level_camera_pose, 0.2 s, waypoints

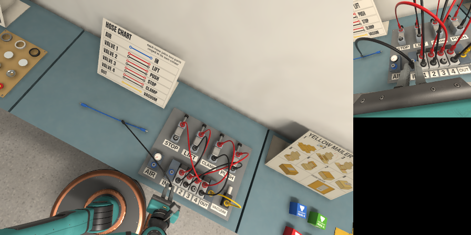R 106 798 -45, 31 64 70, 92 -1 -40, 14. Base. Camera 961, 16 94 31, 99 -17 0
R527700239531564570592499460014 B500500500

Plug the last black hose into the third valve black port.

R549702225531565570592500460000 B501499500
